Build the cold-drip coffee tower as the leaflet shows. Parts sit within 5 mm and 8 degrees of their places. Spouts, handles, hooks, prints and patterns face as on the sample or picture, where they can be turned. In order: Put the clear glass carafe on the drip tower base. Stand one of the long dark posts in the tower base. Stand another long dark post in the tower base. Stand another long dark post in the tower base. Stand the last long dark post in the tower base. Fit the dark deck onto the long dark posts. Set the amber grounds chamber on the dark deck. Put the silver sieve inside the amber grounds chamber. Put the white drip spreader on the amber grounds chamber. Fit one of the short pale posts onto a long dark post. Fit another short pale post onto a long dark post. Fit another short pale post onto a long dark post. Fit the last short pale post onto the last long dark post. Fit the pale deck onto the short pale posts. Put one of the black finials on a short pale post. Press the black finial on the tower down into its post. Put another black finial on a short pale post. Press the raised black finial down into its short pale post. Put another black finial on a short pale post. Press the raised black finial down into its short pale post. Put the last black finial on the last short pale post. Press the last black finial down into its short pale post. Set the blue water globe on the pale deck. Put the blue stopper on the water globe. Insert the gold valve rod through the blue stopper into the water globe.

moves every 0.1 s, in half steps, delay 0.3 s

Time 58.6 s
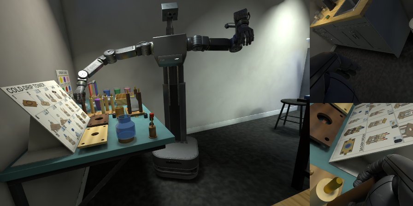C514 R368552490500600500501500400021t513522605i520555606m505556605r492534556l482533550e407472562 L627480465500600500522500597081t513510603i518411604m503410605r489410602l476412586e662469548

Rt501513496i499493498m500496497r500500497l501500498
Ri499494498
R502494501t501512497i499494498m499495498l501500498
R502478501500498500500i499493498m499494498r500500498l501500498
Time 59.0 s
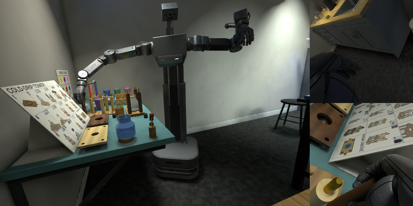C514 R368552490500600500501500400019t513522605i520553606m506554605r492534555l482533550e407472562 L627480465500600500522500597081t513510603i518411604m503410605r489410602l476412586e662469548

R506458499500496500500r500500498
R518430493500492500500t501512497r500500498l500500498
R538410483500488500500t501513497r500500498l500500498
R571418468500484500500t501514496i498493498m500494498r500500498
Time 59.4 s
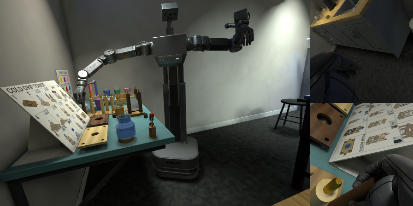C514 R368551490500600500501500400018t512523604i520553605m505554605r492534552l483533548e407471562 L627480465500600500522500597081t513510603i518411604m503410605r489410602l476412586e662469548

R599438454500484500500t502516495i498492497m500493497r500500498l500500498
R619466444500484500500r500501498l500501498
R630486440500486500500
R637500448500486500500e499490482
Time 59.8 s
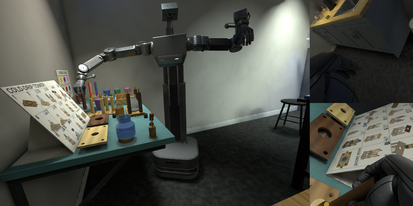C514 R373539488500600500507500400017t512523604i521552605m505554605r492533550l483533545e406466567 L627480465500600500522500597081t513510603i518411604m503410605r489410602l476412586e662469548

R642504464498486499500e499488482
R644506491498484499500r499501499l500501499e500490500
R644506518498484499500
R636508549500484497500
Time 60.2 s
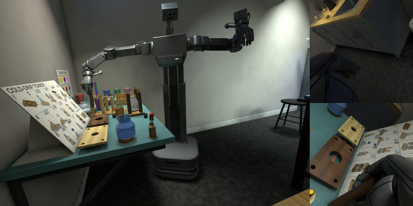C514 R393536478499600501515501401017t512523604i520552605m505554605r492534548l482534544e406464567 L627480465500600500522500597081t513510603i518411604m503410605r489410602l476412586e662469548

R626508572500484497500
R615508594500484497500
R605506606501486498500
R596506609501486498500
